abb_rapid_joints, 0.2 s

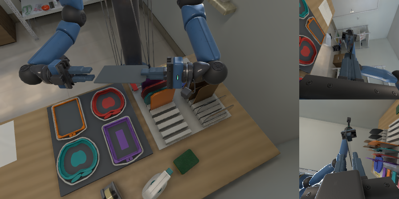R joints 35 10 81 96 -104 -17, 504 -247 298, 35 93 10, 35 -3 -94, 20. L joints -7 40 45 83 -103 154, 574 -63 318, -35 -93 -11, -35 2 94, 1. Torso joints 793. Base. Camera 901 -142 741, -47 14 -87, 29 96 0
T_ROB_R: MoveAbsJ [34.7,10.4,80.8,96.4,-103.8,-17.0], vmax, fine, tool0;
T_ROB_R: g_MoveTo 19.5;
T_ROB_L: MoveAbsJ [-7.1,40.4,45.1,82.7,-103.1,154.4], vmax, fine, tool0;
T_ROB_L: g_MoveTo 1.5;
Set_torso [792.5];
Set_base [0.0,0.0,0.0];

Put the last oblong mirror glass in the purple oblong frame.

T_ROB_R: MoveAbsJ [34.7,10.1,85.5,97.6,-103.3,-12.4], vmax, fine, tool0;
T_ROB_L: MoveAbsJ [-7.1,39.4,51.3,84.2,-103.7,159.8], vmax, fine, tool0;
T_ROB_L: g_MoveTo 0.0;
Set_torso [768.1];
Set_base [0.0,-0.1,0.0];
